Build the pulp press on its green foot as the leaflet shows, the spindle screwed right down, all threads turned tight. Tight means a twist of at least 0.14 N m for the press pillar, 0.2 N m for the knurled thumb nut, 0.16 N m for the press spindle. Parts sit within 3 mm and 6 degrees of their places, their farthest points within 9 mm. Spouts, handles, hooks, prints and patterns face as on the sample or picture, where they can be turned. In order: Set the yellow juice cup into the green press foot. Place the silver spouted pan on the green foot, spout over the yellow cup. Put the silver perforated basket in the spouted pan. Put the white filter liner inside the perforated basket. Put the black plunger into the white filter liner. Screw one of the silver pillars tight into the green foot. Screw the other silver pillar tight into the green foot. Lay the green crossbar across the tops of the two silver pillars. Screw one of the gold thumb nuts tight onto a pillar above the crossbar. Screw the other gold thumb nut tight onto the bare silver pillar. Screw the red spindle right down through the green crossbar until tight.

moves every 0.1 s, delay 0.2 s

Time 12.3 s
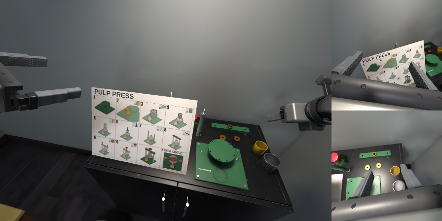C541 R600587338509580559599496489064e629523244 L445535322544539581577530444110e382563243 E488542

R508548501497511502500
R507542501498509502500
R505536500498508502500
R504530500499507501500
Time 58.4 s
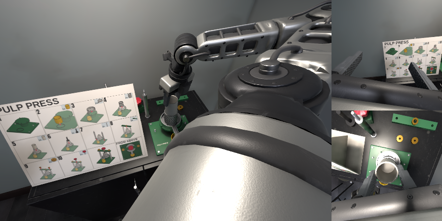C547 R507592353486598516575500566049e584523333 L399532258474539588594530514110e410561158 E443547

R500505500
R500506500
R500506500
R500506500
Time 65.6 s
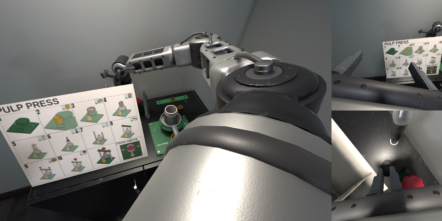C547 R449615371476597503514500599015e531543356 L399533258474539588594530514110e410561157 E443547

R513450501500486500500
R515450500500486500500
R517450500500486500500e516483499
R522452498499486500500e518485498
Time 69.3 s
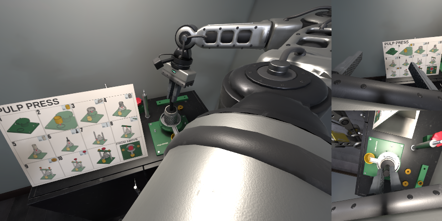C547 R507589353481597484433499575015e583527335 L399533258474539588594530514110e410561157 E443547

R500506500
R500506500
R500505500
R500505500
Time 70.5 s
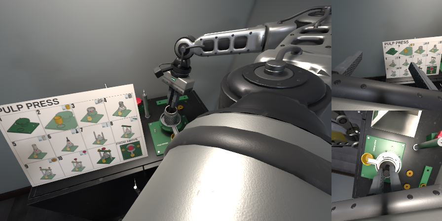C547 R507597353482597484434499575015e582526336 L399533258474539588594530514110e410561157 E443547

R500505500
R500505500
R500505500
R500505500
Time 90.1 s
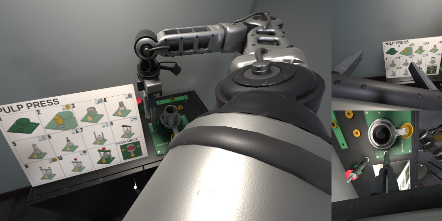C547 R489591347500600500534500406007e561532351 L399533258474539588594530514110e410561158 E443547

hold
R500500499500487500500
R500501499500466500500
R500501500500451500500
R500500500500445500500
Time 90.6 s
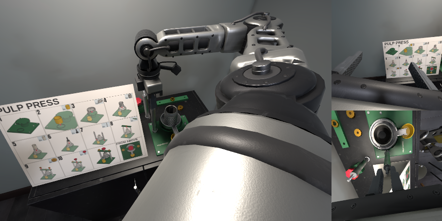C547 R489591348500600501535501406018e561532351 L399533258474539588594530514110e410561158 E443547

R500499500500444500500
R500500500500445499500
R500500500500445499500
R500500500500444500500
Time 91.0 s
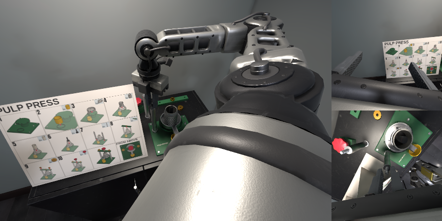C547 R489591347499600500592501462018e561532351 L399533258474539588594530514110e410561158 E443547

R500500500500444500500
R500500500500445500500
R500500500500445500500
R500500500500445500500
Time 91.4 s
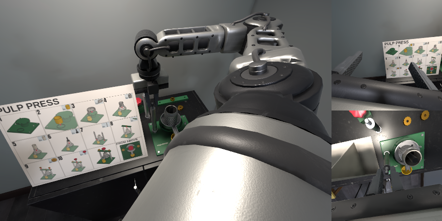C547 R489591347500600500591500541018e561532351 L399533258474539588594530514110e410561158 E443547

R500500500500444500500
R500500500500444500500
R500500500500445500500
R500500500500445500500
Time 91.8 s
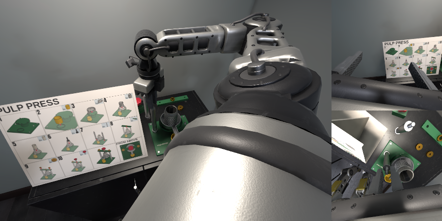C547 R489591347500600500533500594018e561533351 L399533258474539588594530514110e410561158 E443547

R500500500500444500500
R500500500500444500500
R500500500500445500500
R500500500500445500500
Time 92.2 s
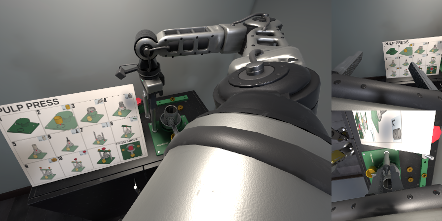C547 R489591347500600500463500593018e561533351 L399533258474539588594530514110e410561158 E443547

R500500500500445500500
R500500500500444500500
R500500500500456500500
R500500500500478500500
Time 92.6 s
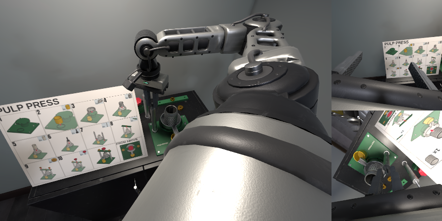C547 R489591347500600500404500527018e561533351 L399533258474539588594530514110e410561158 E443547

hold
hold
R500500500500501500482
hold
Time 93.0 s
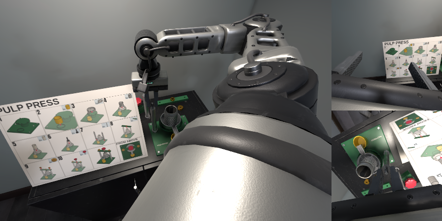C547 R489591347500600500401500487018e561533351 L399533258474539588594530514110e410561158 E443547

hold
hold
R500500500500512500500
R500500500500534500500
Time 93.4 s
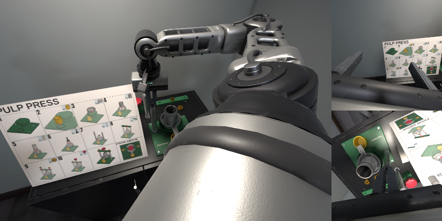C547 R489591347500600500401500488007e561533351 L399533258474539588594530514110e410561158 E443547

R500500500500550500500
R500500500500555500500e500497501
R500500500500555500500
R500500500500555500500
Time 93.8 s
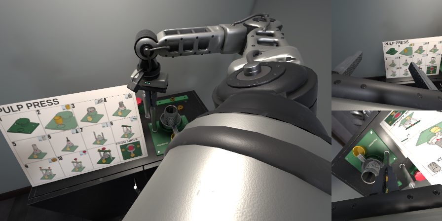C547 R489591347500600500405500530007e561533351 L399533258474539588594530514110e410561158 E443547

R499500500500556500500
R499500500500556500500
R499500500500555500500
R499500500500555500500
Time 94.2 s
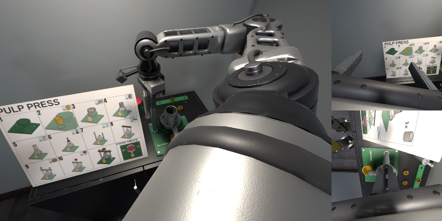C547 R489592347500600500456500590007e561533351 L399533258474539588594530514110e410562157 E443547

R499500501500556501500
R499500501500556501500
R499500501500556500500
R499500501500555501500
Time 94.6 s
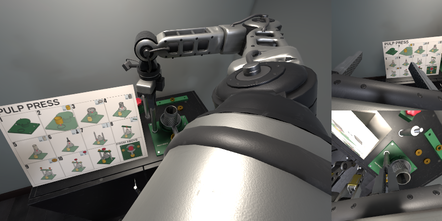C547 R489592347500600500526500597007e561533351 L399533258474539588594530514110e410562157 E443547

R499500501500555501500
R499500501500556500500
R499500501500556500500
R500500501500556500500
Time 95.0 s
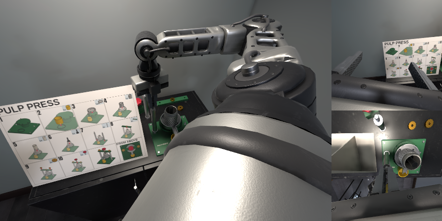C547 R489592347500600500592500538007e561533351 L399533258474539588594530514110e410562157 E443547

R500501501500556500500
R500501501500555500500
R500501501500555500500
R500501501500556500500
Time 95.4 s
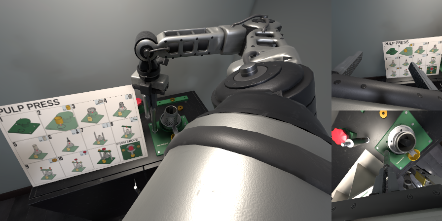C547 R489592347500600500591500458007e561534351 L399533258474539588594530514110e410562157 E443547

R500501501500544500500
R500500501500522500500
hold
hold
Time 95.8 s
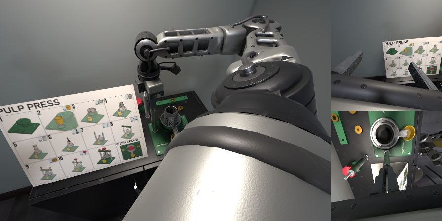C547 R489592347500600500538500408007e561534351 L399533258474539588594530514110e410562157 E443547

R500500501501500500511
hold
R500500499500495500500
R500500499499476500500
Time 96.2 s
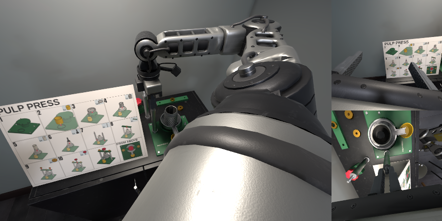C547 R489592347500600500533500406012e561534351 L399533258474539588594530514110e410562157 E443547

R500500500500457500500
R500500500500447500500
R500500500500445500500
R500501500500444500500
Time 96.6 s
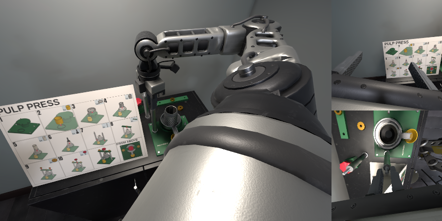C547 R489592347500600500561500421018e561534351 L399533258474539588594530514110e410562157 E443547

R500501500500444500500
R500500500500445500500
R500499500500445500500
R500500500501444500500
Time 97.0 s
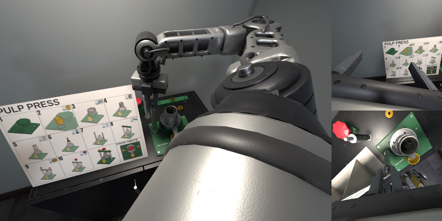C547 R489592347500600500600500491018e561534351 L399533258474539588594530514110e410562157 E443547

R500500500501444500500
R500500500500445500500
R500500500500445500500
R500500500500445500500
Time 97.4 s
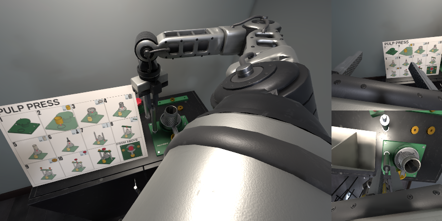C547 R489592347500600500575500566018e561534351 L399533258474539588594530514110e410562157 E443547

R500500500500444500500
R500500500500444500500
R500500500500444500500
R500500500500445500500
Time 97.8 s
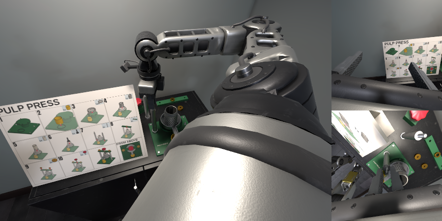C547 R489592347500600500503500600018e561534351 L399533258474539588594530514110e410562157 E443547

R500500500500445500500
R500500500501445500500
R500500500501444500500
R500500500500444499500
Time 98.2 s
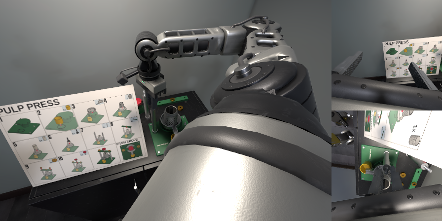C547 R489592347500600500429500571018e561534351 L399533258474539588594530514110e410562157 E443547

R500500500500448499500
R500500500500467500500
hold
hold
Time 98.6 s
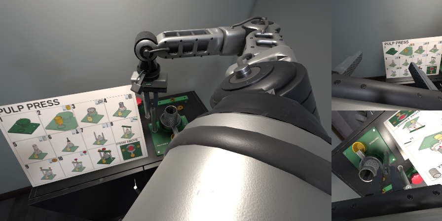C547 R489592347500600500400500499018e561534351 L399533258474539588594530514110e410562157 E443547

R500500500500500500482
hold
hold
hold
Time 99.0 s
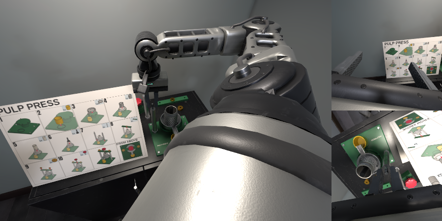C547 R489592347500600500401500488013e561534351 L399533258474539588594530514110e410562157 E443547

R500500500500504500500
R500500500500523500500
R500500500500543500500
R500500500500553500500
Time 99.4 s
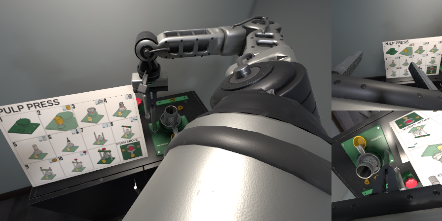C547 R489592347500600500401500490007e561534351 L399533258474539588594530514110e410562157 E443547

R500500500500555500500
R499500500500556500500
R499500500500556501500e500497501
R499500500500556501500
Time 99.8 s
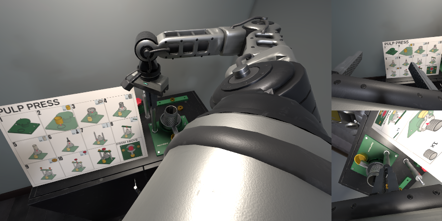C547 R489592347500600500412500548007e561534351 L399533258474539588594530514110e410562157 E443547

R499500500500555501500
R499500500500555501500
R499500501500556501500
R499500501500556501500
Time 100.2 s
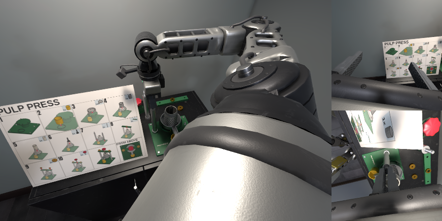C547 R489592347500600500485500599007e561534351 L399533258474539588594530514110e410562157 E443547

R499500501500556501500
R499500501500555501500
R499500501501555501500
R499500501501556501500
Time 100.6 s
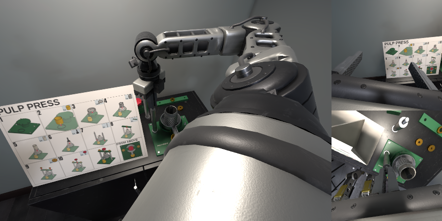C547 R489592347501600500562500578007e561534351 L399534258474539588594530514110e410562157 E443547

R499500501501556501500
R499500501501556501500
R500500501501556500500
R500501501501555500500
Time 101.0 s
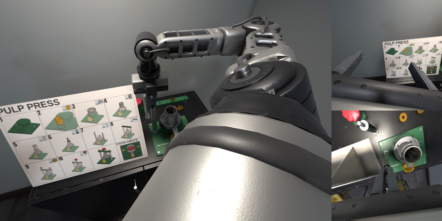C547 R489592347500600499600500509007e561534351 L399534258474539588594530514110e410562157 E443547

R500501501501555500500
R500501501501556500500
R500501501500552500500
R500500501500533500500
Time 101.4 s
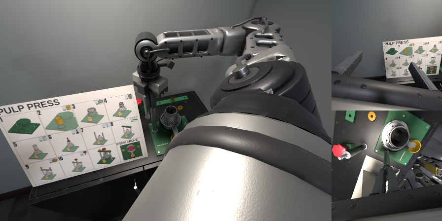C547 R489592347500600500575500434007e561535351 L399534258474539588594530514110e410562157 E443547

R500500501500513500500
hold
hold
R500500500500501500524
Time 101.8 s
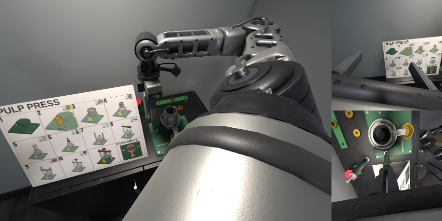C547 R489592347500600500534500406007e561535351 L399534258474539588594530514110e410562157 E443547

hold
hold
hold
R500500500
